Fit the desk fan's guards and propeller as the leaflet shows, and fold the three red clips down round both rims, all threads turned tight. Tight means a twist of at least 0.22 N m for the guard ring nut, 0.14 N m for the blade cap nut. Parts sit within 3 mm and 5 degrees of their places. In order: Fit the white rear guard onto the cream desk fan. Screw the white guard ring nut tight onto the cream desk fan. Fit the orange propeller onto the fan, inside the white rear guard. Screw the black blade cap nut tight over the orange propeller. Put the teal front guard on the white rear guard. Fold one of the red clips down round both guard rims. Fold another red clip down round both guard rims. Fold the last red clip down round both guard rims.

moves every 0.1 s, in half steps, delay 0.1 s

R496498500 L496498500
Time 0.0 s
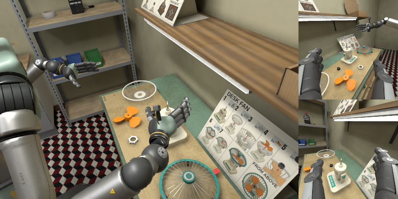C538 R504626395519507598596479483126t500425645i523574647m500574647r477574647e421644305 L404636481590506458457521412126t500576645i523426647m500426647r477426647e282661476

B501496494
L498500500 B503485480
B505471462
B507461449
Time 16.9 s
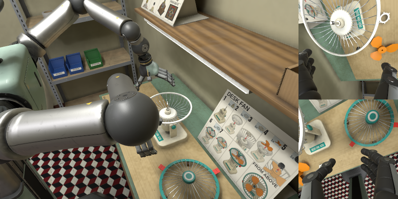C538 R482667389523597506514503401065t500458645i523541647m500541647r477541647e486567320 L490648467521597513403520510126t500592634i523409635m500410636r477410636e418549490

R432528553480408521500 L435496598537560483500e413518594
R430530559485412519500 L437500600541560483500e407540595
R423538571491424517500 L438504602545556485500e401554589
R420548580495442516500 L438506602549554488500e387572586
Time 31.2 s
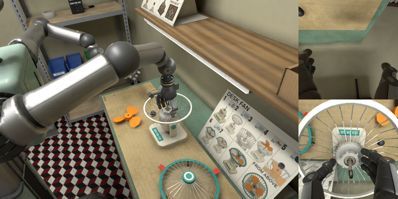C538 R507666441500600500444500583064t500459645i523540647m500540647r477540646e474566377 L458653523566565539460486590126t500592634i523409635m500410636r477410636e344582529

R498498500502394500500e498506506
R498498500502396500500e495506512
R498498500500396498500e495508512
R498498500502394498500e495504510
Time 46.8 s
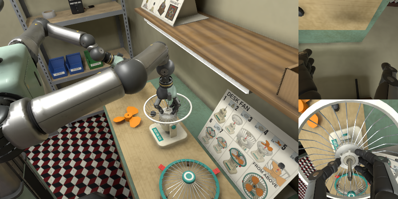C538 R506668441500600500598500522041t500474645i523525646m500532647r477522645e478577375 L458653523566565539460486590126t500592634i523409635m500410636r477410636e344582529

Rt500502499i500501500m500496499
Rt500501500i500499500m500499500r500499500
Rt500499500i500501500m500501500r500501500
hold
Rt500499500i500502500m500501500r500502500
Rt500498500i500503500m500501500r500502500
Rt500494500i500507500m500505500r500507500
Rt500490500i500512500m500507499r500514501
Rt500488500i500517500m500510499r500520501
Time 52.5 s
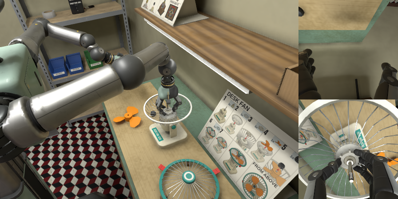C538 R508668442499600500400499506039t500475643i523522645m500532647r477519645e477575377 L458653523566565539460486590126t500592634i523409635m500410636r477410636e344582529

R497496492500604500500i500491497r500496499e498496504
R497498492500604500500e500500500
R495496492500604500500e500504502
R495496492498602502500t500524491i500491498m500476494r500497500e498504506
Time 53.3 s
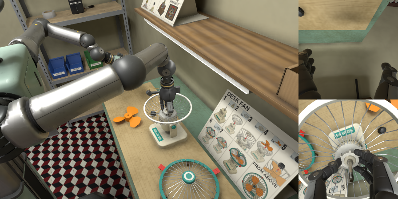C538 R507668440500600500491500600039t500475644i523523646m500532647r477519645e478574375 L458653523566565539460486590126t500592634i523409635m500410636r477410636e344582529

R494496496500556502500
R494496496498554500500e495502510
R496496498498542500500
R496496498500520500500
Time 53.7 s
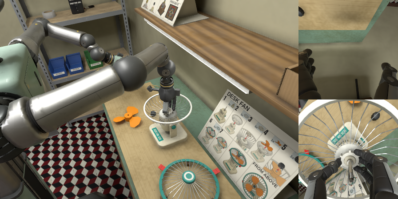C538 R507668440500600500531500595039t500475644i523523646m500532647r477519645e478575374 L458653523566565539460486590126t500592634i523409635m500410636r477410636e344582529

hold
hold
Rt500522492r500498500
hold
R496496496500506500500
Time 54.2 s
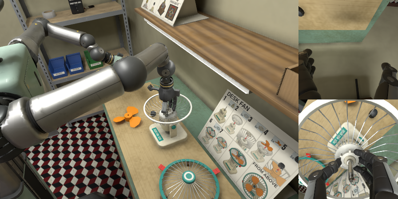C538 R507668440500600500536500593039t500475644i523523646m500532647r477519645e478575374 L458653523566565539460486590126t500592634i523409635m500410636r477410636e344582529

R496496496500518500500
R496496498500520502500
Rt500521492i500492498r500498500
R498496498500502500500m500477494
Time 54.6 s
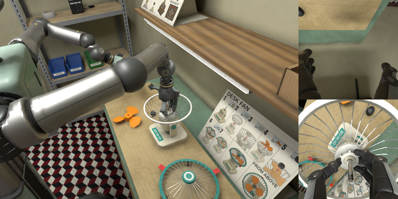C538 R507668440500600500545500589039t500475644i523523646m500532647r477519645e478576374 L458653523565565539460486590126t500592634i523409635m500410636r477410636e344582529

Rr500499500
Rt500520493
R496496498500506500500e496494506
R496496498500518500500e493490510
R496498498500518500500
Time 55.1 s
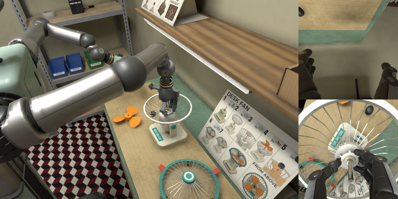C538 R507668440500600500548500587039t500475644i523523646m500532647r477519645e478575374 L458653523565565539460486590126t500592634i523409635m500410636r477410636e344582529

R496496496500510500500
hold
Rt500519493i500493498m500478494r500499500
Rr500500501
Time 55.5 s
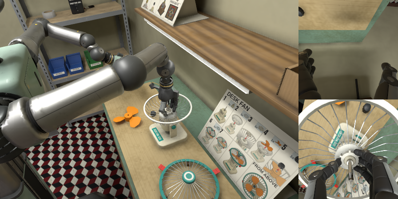C538 R506668440500600500554500584039t500475644i523523646m500532647r477520645e478574374 L458653523566565539460486590126t500592634i523409635m500410636r477410636e343582529

R498496498500510502500
R496498498500530502500t500518494
R496496498500532500500
R498496498500516500500
hold
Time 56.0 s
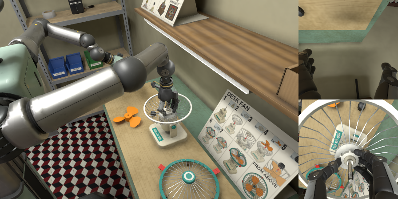C538 R506668440500600500565500576039t500475644i523523646m500532647r477520646e478576375 L458653523566565539460486590126t500592634i523409635m500410636r477410636e343582529

Rt500517494i500495498m500479494r500500499
hold
R496498496500508500500m500480495r500501500e496490506
R496496498500522500500t500518494m500479495e496490506
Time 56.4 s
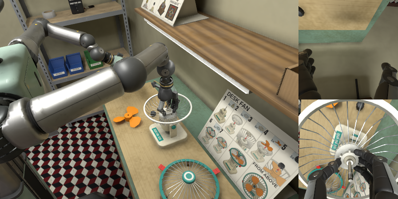C538 R506668440500600500568500573039t500475644i523523646m500532647r477520645e478576375 L458653523566565539460486590126t500592634i523409635m500410636r477410636e344582528

R496496498500530500500t500519493i500494498m500478494r500499500
R496496498500532500500i500493498
R498496498500526500500
Re496498506
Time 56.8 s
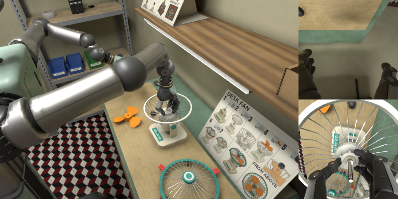C538 R506668440500600500582500557039t500475644i523523646m500532647r477520646e478575375 L458653523565565539460486590126t500592634i523409635m500410636r477410636e344582529

Ri500494498
hold
hold
R498496498500518500500
R498496498500536500500
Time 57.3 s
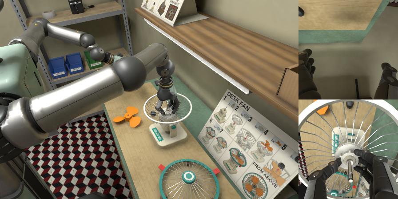C538 R506668440500600500584500555039t500475644i523523646m500532647r477520646e478575375 L458653523566565539460486590126t500592634i523409635m500410636r477410636e344582529

R498496498502542502500
R498496498502538500500
R498496498500524500500
hold
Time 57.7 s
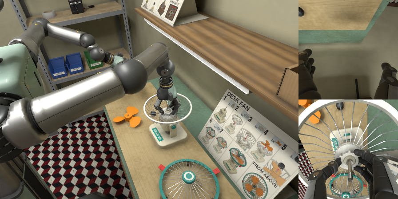C538 R506668441500600500595500530039t500475644i523522645m500532647r477520646e478577374 L458653523566565539460486590126t500592634i523409635m500410636r477410636e344582529

hold
Rt500514495i500496499m500484496
Rt500505499i500499500m500494499r500499500
Rt500499500i500501500m500501500r500501500
hold
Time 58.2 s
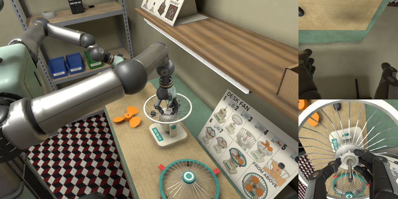C538 R506668441500600500596500527040t500474644i523522646m500532647r477520646e478578375 L458653523566565539460486590126t500592634i523409635m500410636r477410636e344582529

Ri500501500m500501500r500502500
Rt500500499i500502500r500502500
Rt500498500i500504500m500503500r500504500
Rt500492500i500510500m500507500r500512500
Rt500487500i500516500m500509499r500519500
Rt500488500i500519500m500509499r500523500
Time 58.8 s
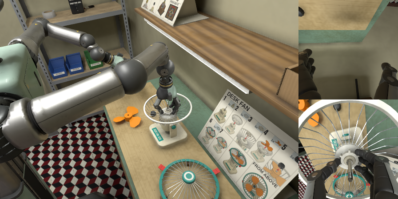C538 R506668441500600500597500526048t500470644i523527646m500536647r477524646e478577375 L458653523566565539460486590126t500592634i523409635m500410636r477410636e344582529

Ri500513500m500505500r500516500
Ri500503500m500501500r500504500
R496498496500496500500i500498501r500497501
R498498496500474500500m500497500e496490506
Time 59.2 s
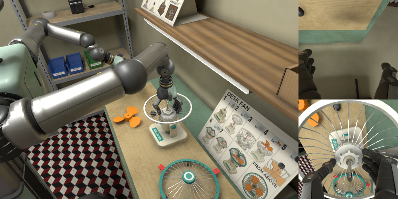C538 R506668441500600500597500526067t500460644i523543646m500544647r477544646e478577375 L458653523566565539460486590126t500592634i523409635m500410636r477410636e344582529

R498498496500446500500m500497500
R498498496502420498500i500499500m500497500
R500498494502402498500r500499500
R503500492500396500500e489476511
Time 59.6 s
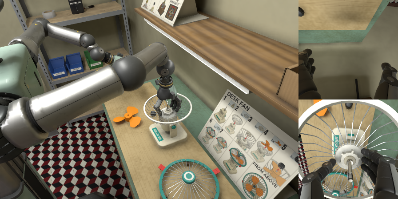C538 R506668441500600500580500560065t500459644i523541647m500541647r477541647e478574375 L458653523566565539460486590126t500592634i523409635m500410636r477410636e344582529

R500498496500392500500m500499500e487476517
R500498498502394498500
R500500498502394498500
R502498496500394498500
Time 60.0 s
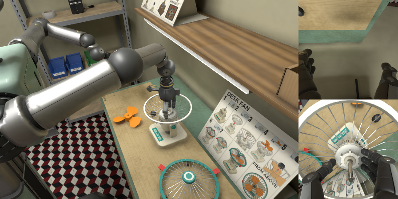C538 R507668440500600500513500599064t500459644i523540647m500540647r477540647e476569376 L458653523566565539460486590126t500592634i523409635m500410636r477410636e344582529

R502498496500398500500e491498513
R502498498502412500500
R500500500502432500500e497510510
R498498498500462500500
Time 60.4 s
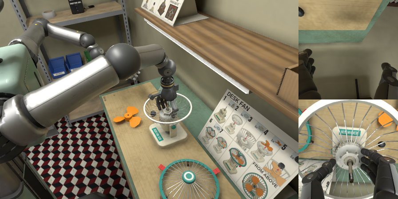C538 R507668440500600500448500586064t500459644i523540647m500540647r477540647e475567377 L458653523566565539460486590126t500592634i523409635m500410636r477410636e344582529

hold
hold
hold
Rt500503501i500496500m500496500r500496500
Rt500507501i500493500m500493500r500493500
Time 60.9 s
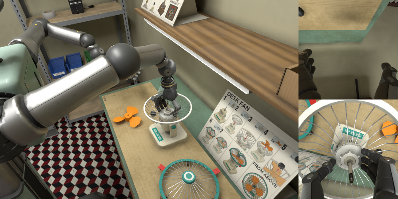C538 R508668441500600500429500571064t500459644i523540647m500540647r477540647e475567378 L458653523566565539460486590126t500592634i523409635m500410636r477410636e344582529

Rt500510500i500490500m500490500r500490500
R498498498t500512500i500489500m500489500r500489500
Rt500512500i500489500m500489500r500489500
Rt500506498i500498499m500497499r500498499
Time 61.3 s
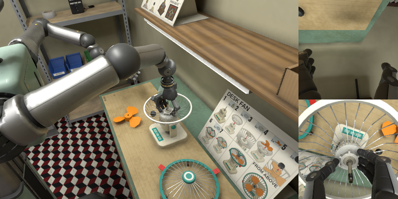C538 R507668441499600500429500571045t500469645i523529647m500532647r477529647e474567378 L458653523566565539460486590126t500592634i523409635m500410636r477410636e344582529

Rt500514495i500495498m500492498r500494498
Rt500526489i500490497m500485496r500488496
R500498494500510498500t500528488i500488497m500482495r500485496
R498496496500526500500t500530487i500486496m500475493r500482495
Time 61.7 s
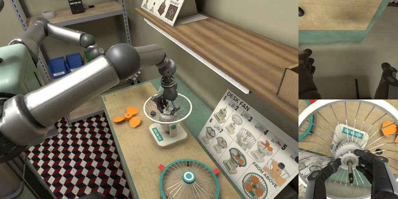C538 R508668441499600500429500571040t500474644i523523645m500532647r477526646e475567378 L458653523565565539460486590126t500592634i523409635m500410636r477410636e344582529

R496496496500538500500t500529487i500486496m500471492r500488497
R496496496500542500500
R496496496500532500500t500528488m500472493r500491498
Rt500527489i500488497m500473493r500491498
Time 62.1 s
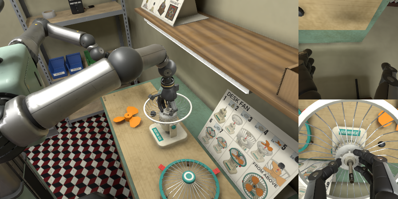C538 R507668440499600500451499587039t500475643i523521645m500532647r477521645e476569376 L458653523566565539460486590126t500592634i523409635m500410636r477410636e344582529

Rt500526489i500490497r500491498
Rt500526490m500474493r500491498
Rt500525490i500491497m500475493r500492498
R498496498498504498500t500524490r500493498
Rt500524491m500476494
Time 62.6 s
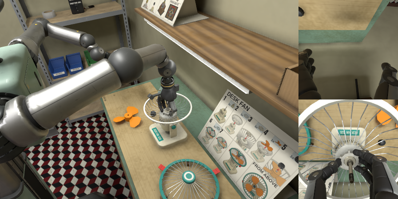C538 R507668440499600500453499588040t500475644i523520645m500532647r477521645e476569376 L458653523566565539460486590126t500592634i523409635m500410636r477410636e344582529

R498496496500502500500 Lt500498502i500498500m500502502r500498499
Lt500493505m500507505r500495498
Lt500487509i500491495m500512509r500490495
Lt500486509i500494497m500514509r500493497
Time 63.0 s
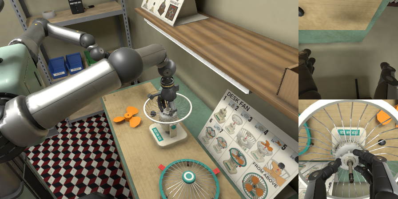C538 R507668440500600500454500589040t500475644i523520645m500532647r477521645e476569376 L458653523566565539460486590126t500589637i523407635m500414639r477406634e344582529

Lr500497499
Li500497498r500498499
Li500496497r500497498
Lt500498501
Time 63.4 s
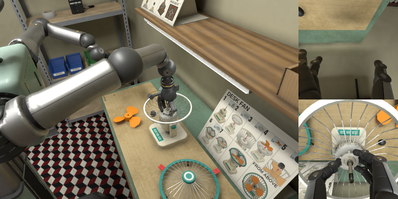C538 R507668440500600500454500589040t500475644i523520645m500532647r477521645e476569376 L458653523566565539460486590126t500577644i523400631m500425646r477399631e344582529

Rt500518494i500493498m500481496r500495499 L498498494502502500500t500497500i500499499m500502500
Rt500506498i500498499m500494499r500498499 L494506477513514509500t500494500m500506500
Rt500499500i500501500m500501500r500501500 L489516457526528522500t500491500m500509500
L486526441540544533500t500490500m500510500
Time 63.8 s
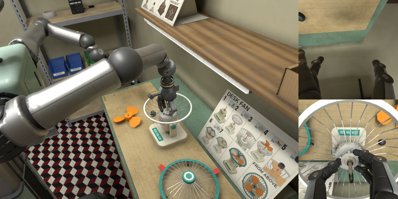C538 R507668440500600500454500589041t500474644i523521645m500533647r477522646e476569376 L457654520565565539467479592124t500572645i523398629m500430647r477397629e344582529

Ri500501500r500501500 L483532433551558542500t500490500m500510500e556496502
Rt500499500i500501500m500501500r500501500 L483534435555566546500t500492500m500510500e564496503
Rt500497500i500503500m500502500r500503500 L486534439555568546500t500493500m500510500
Rt500492500i500511500m500506499r500510500 L486532441553570546500t500494499m500511500
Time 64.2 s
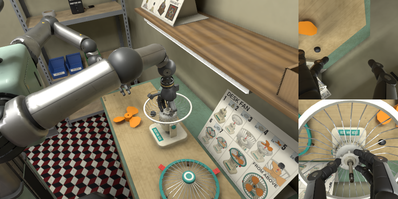C538 R507668440500600500454500589044t500473644i523522645m500535647r477523646e476569376 L454661508561571536512447584103t500562646i523398629m500442647r477397629e355581529

R498496498t500489501i500518501m500509500r500516501 L486532443551572544500t500494499m500511500
R498474498t500488501i500522501m500509500r500520500 L486534447549574544500t500493499m500512500
R498450498i500520500m500504500 L486534449549576544500t500492500m500505500e573500487
R494424496500496498500i500506500r500504500 L488534447547576542500t500491500m500505500e572504481
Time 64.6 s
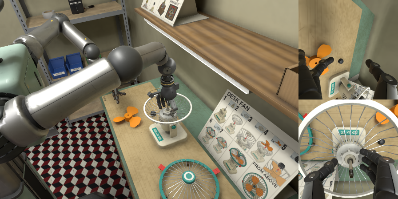C538 R508664440500600500454500589064t500462645i523541646m500544647r477541646e476568376 L451670495554578532573438529080t500554645i523398629m500456647r477397629e371578528

R491410485500488494500i500497501m500498500r500498501 L488538447545578541500t500491500m500504500e576500477
R477408462503476486500i500494501m500498500 L488542447543580541500t500491500
R463416435503466482500m500497500r500497500 L488544447541582539500t500499500m500506499
R460432411502460478500i500498500m500497500 L488550449539580537500t500488499i500504503m500523495r500502502e550534476
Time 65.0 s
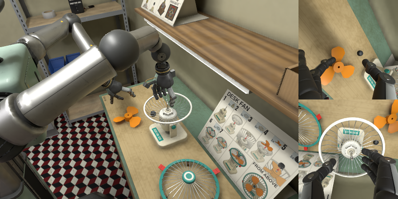C538 R505648437505600501446502584066t500459645i523542647m500543647r477542647e475555368 L449678486547583529587461470068t500546645i523398629m500460647r477397629e387579523

R463448397500454474500 L489554453536576535500t500501500i500499500m500499500r500500499e550544480
R472466390496448470500 L492552467526560526500t500499500m500494501e535532483
R484478385492446467500 L495544482517542517500t500498500m500491502e523518490
R500490384488446467500 L496524494507522509500t500498500m500495501r500498498
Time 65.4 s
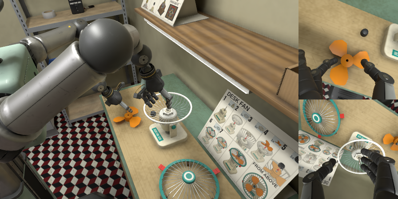C538 R499636413526596507420518557064t500459645i523540647m500540647r477540646e475540342 L447690476540588526559497419060t500542645i523397629m500464646r477400632e398586519

R517498383487446465500 Lt500499500r500498498
R530508386483448465500 L498498498m500498500
R542514391481450462500e498540390
R554522398479452462500e505574382 Lr500498498
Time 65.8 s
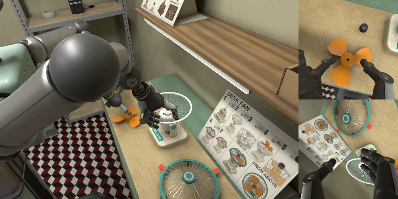C538 R504636389547587512412544519064t500459645i523540647m500540647r477540646e473538318 L446692476540588525553500416062t500541645i523397629m500461647r477402633e399587518

R559528402477454462500e499600376
R561530408475458464500e487612379
R561532412474464466500e467616377 Lr500497498
R556536416476470468500e448614386
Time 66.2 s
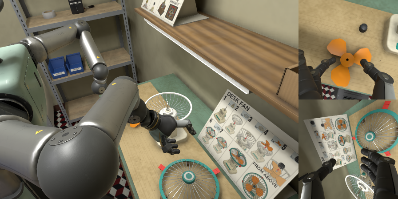C538 R518643368564575517427566481064t500459645i523540647m500540647r477540646e472558291 L447692476540588525554500416062t500541645i523397629m500461647r477404635e399587518

R550540421480474472500 Lr500496497
R539534433483482479500 Lr500496496
R524524452489488483500
R510510479495492492500 Lr500497497
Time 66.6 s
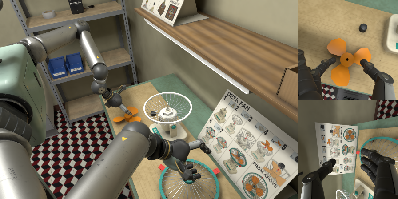C538 R528651352573566518444573461064t500459645i523540647m500540647r477540646e459578269 L446692475540588525554500416062t500541645i523397629m500461647r477401632e399587518

R502502494
R500498502500500498500
hold
R496498502500500500500
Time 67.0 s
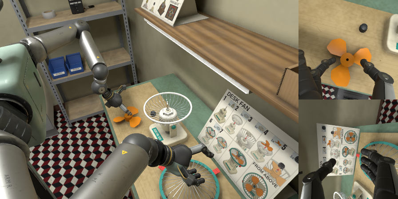C538 R530652351574564519447574459064t500459645i523540647m500540647r477540646e455582265 L447692476540588525554500416062t500541645i523397629m500461647r477401632e399587518

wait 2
Lr500496496
hold
R498498502 L498500502
R498498504
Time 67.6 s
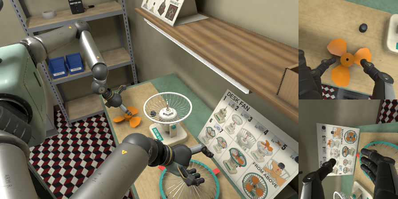C538 R529652351574564519447574459064t500459645i523540647m500540647r477540646e455582265 L446692475540588525554500416062t500541645i523397629m500461647r477401632e399587518

R496498504
hold
hold
L496512502
